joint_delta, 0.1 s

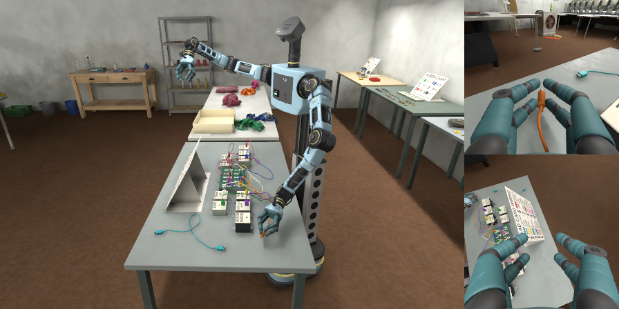R joints 101 63 -70 73 -75 90 -120, 570 -361 593, 40 40 -82, 71 -71 0, 40, tips 19 -28 131, 19 28 131, -19 28 131, -19 -28 131. L joints 32 49 -97 67 146 63 58, 473 477 72, 78 52 -35, 56 -83 0, 3, tips 19 10 131, 19 -9 131, -19 -13 132, -19 13 132. Torso joints 902. Base. Camera 952 1318 888, -34 -84 -43, -92 38 -2

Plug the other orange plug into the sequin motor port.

R500501500501500500500501i500500500m500500500r500500500 L505517495520489489498501t500500500i500500501m500510496r500490496 B500500500
